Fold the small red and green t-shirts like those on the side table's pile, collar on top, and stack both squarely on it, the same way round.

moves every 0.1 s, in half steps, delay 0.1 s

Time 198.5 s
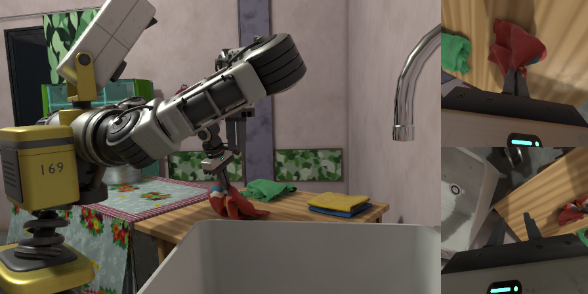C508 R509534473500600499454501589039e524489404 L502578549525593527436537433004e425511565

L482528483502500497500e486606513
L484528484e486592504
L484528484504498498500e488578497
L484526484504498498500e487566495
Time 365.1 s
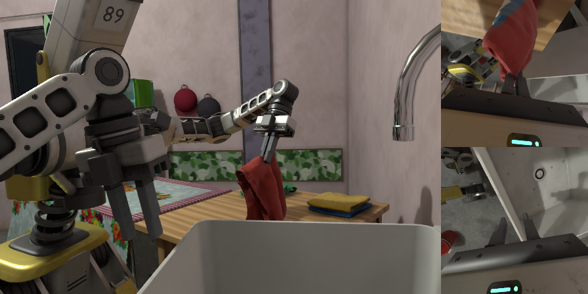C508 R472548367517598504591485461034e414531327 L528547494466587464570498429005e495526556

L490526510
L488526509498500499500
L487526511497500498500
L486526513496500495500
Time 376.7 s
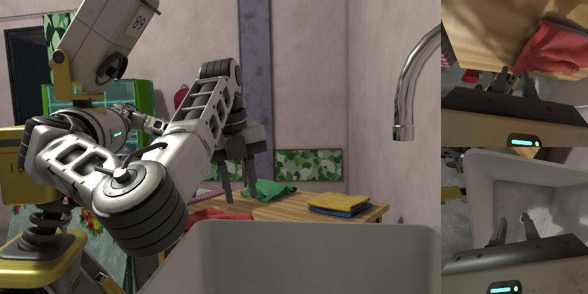C508 R508548410513598512598486514034e478531347 L469584552489587452581480445028e408512585

L533500480500510500500 B500500525
L534500478500510500500 B500500525
L535500479500510500500 B500500526
L534500481500510500500 B500500526
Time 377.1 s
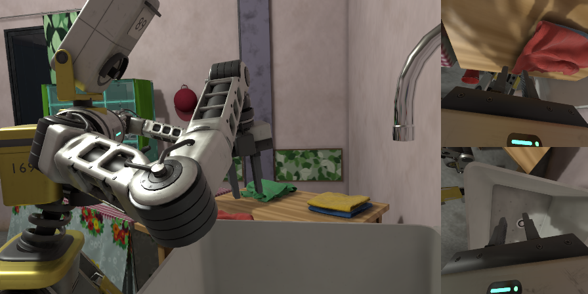C508 R512548418512598513597486521034e486531352 L469584552489587452581480445028e406518586

L533500480500510500500 B500500525
L534500478500510500500 B500500525
L534500478500510500500 B500500525
L535500479500510500500 B500500525
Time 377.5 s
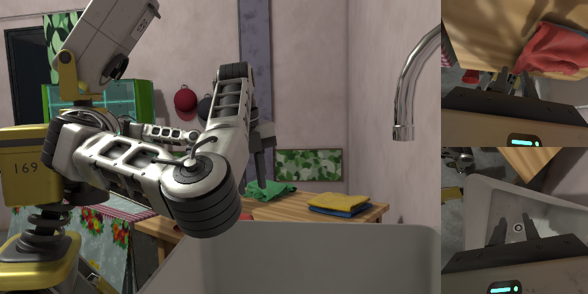C508 R514548426511598514594486529034e496531360 L469584552489587452581480445028e405525586

L534500481500510500500 B500500525
L533500480500510500500 B500500525
L533500480500510500500 B500500525
L534500478500510500500 B500500525
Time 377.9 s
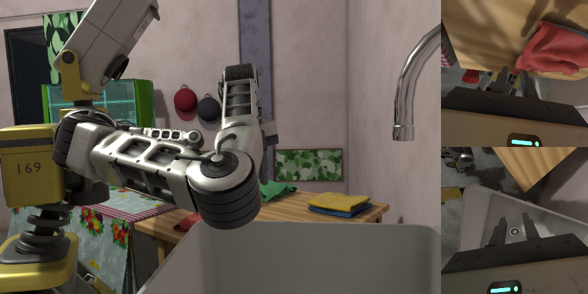C508 R516548433510598514592486536034e501531365 L469584552489587452581480445028e404529586

L535500479500510500500 B500500524
L533500480500510500500 B500500524
R499500497 L533500480500510500500 B500500524
L533502480500510500500 B500500524
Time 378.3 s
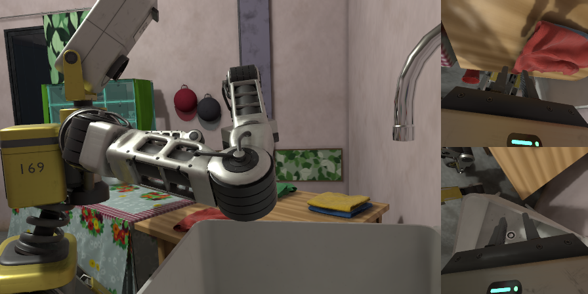C508 R517548441509598515589486542034e508531372 L470584552489587452581480445028e404533584

L532502481501508498500 B500500523
L532500481501508498500 B500500523
L532498481500510500500 B500500522
R501500498 L532500481500510500500 B500500522
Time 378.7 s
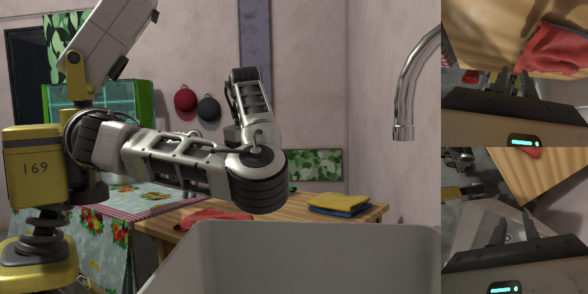C508 R518548448508598516586486549034e513531378 L470584552489587452581480445028e404536583

L530500480500510500500 B500500522
R498500499500502500500 L530500480500508500500 B500500521
R498500499 L529500482500508500500 B500500521
R501500498 L529500482500508500500 B500500520
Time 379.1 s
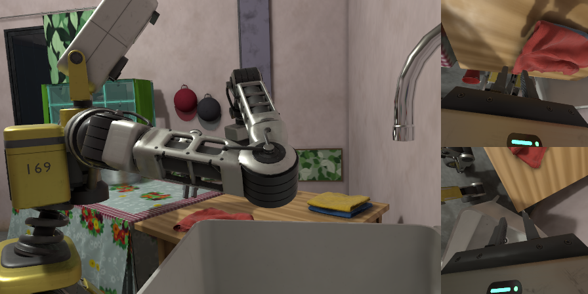C508 R518548455507598516583486554034e518531385 L470584552489587452581480445028e404538581

R501500498 L529500482500508500500 B500500520
L528500484500508500500 B500500519
R499500497 L525500484500508500500 B500500519
L525500484500508500500 B500500518
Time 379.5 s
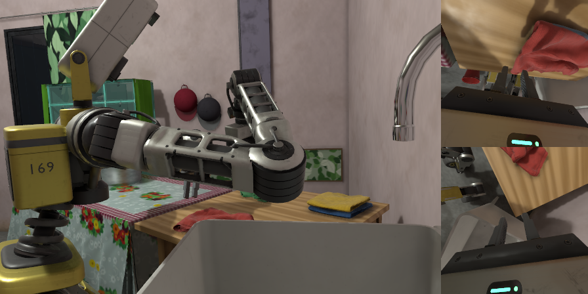C508 R518548461506598516580486558034e522531391 L471584552488587452581480445028e405539579

R501500498 L525500484500508500500 B500500517
R501500498 L525500484500508500500 B500500517
R501500498500502500500 L523500483500506500500 B500500517
R499500497 L522500485501506498500 B500500516
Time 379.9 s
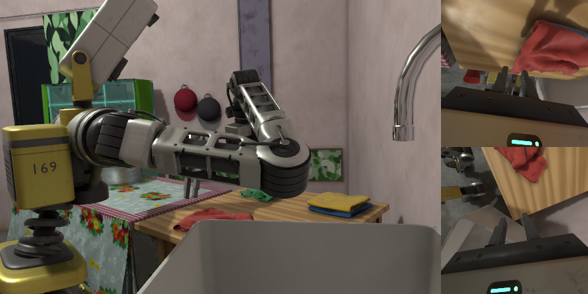C508 R518548467505598517577486563034e525531397 L471584551488587452580481444028e406540577

L521500487501506498500 B500500515
R501500498 L521500487500506500500 B500500514
R502500497 L521500487500506500500 B500500513
L519500488500506500500 B500500513
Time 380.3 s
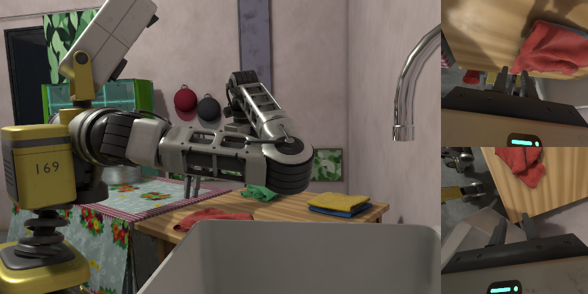C508 R517548471504598517574486566034e528531402 L471584551488587452581480444028e406540575

R499500497 L518500489500506500500 B500500512
L518500489500506500500 B500500511
R501500498500502500500 L516500488 B500500511
R501500498 L515500490500504500500 B500500510
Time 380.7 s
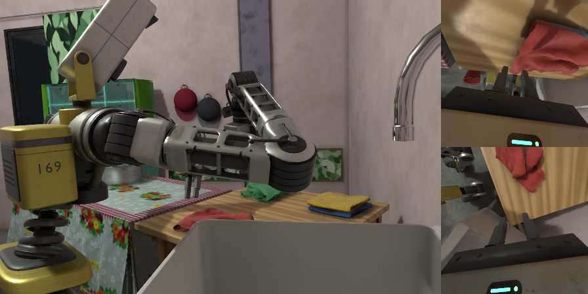C508 R516548475504598517571486568034e530531406 L472584551488587452580480443028e406541573

R501500498 L514500492500504500500 B500500509
R502500497 L514500492500504500500 B500500508
L511500493500504500500 B500500508
R499500497 L511500493500504500500 B500500507
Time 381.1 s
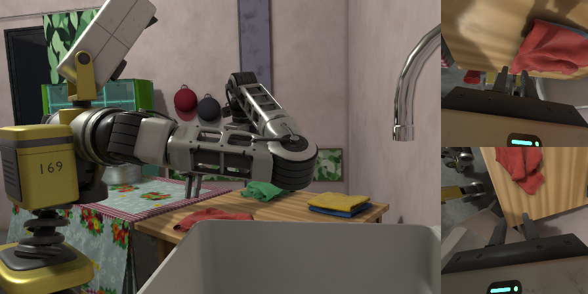C508 R516548477503598517570486570034e531531408 L472584551488587452580480443028e407541572

R499500497500502500500 L511500493 B500500506
L510500494500502500500 B500500505
R501500498 L507500495500502500500 B500500505
R502500497 L507500495500502500500 B500500504
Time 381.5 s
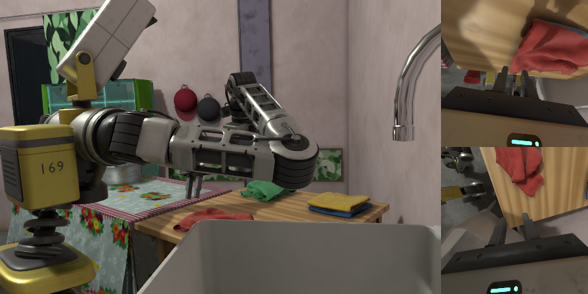C508 R516548478503598517570486570034e531531410 L473584550487587452580480443028e408541570

L506500497500502500500 B500500503
R500500496 L506500497500502500500
R499500497500502500500 L504500498
R499500497 L504500498500502500500 B500500501
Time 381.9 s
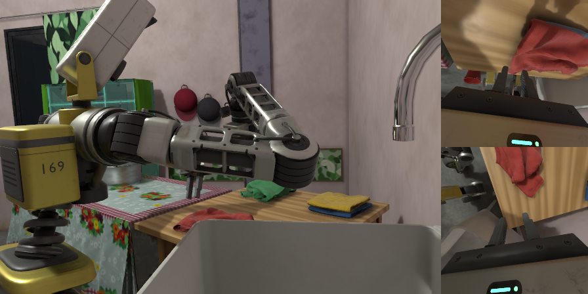C508 R516548479503598517569486571034e532531410 L473584550487587452579480442028e409540570

R501500498
R501500498
L501500498
hold
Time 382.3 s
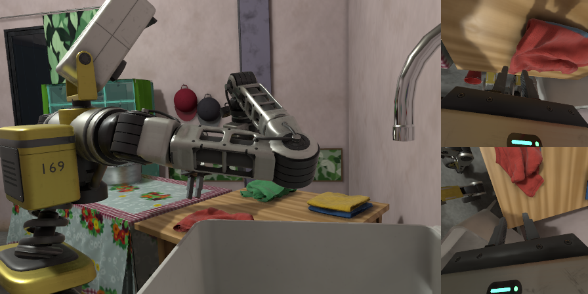C508 R516548478503598517569486570034e532531410 L473584550487587453579481442028e409540569

hold
R498512508e500494500 L497502494503486502500
R494524515499500502500e501492503 L492502486507474504500
R493528517e501490503 L490502485509468505500
R494526515499500502500e502492501 L491502483510468503500
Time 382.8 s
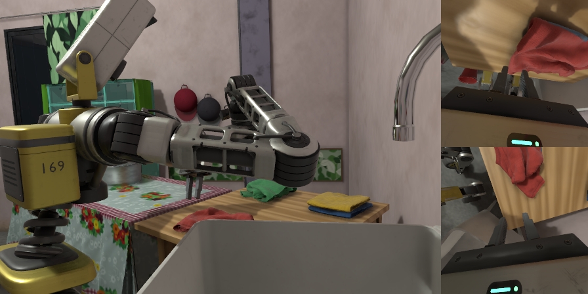C508 R515550480503599517569486571034e532530410 L473584548490588454584483449028e406541570

R494526515e502490501 L491502483510468503500
R493528517499500502500e501490505 L491504483507468504500
R494528518e501498510 L492504486507468504500
R494528518499502502500 L490502485509468505500
